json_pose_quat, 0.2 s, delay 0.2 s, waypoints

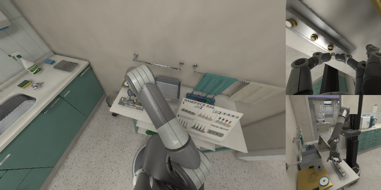R 455 417 77, -15 -12 -98, 61 -79 0, 10, tips 0 -18 157, 30 105 171, 0 15 160, -30 105 171. Base. Camera 8 181 904, 54 19 -82, 33 -95 0
{"arm": {"position": [0.455, 0.417, 0.077], "rotation": [0.031, 0.942, 0.320, -0.092], "gripper": 0.010, "thumb": [0.000, -0.018, 0.157], "index": [0.030, 0.105, 0.171], "middle": [0.000, 0.015, 0.160], "ring": [-0.030, 0.105, 0.171]}, "base": [0.000, 0.000, 0.000]}

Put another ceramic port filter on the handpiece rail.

{"arm": {"position": [0.451, 0.427, 0.060], "rotation": [0.029, 0.942, 0.321, -0.091], "gripper": 0.000, "thumb": [0.000, -0.016, 0.157], "middle": [0.000, 0.012, 0.158]}}
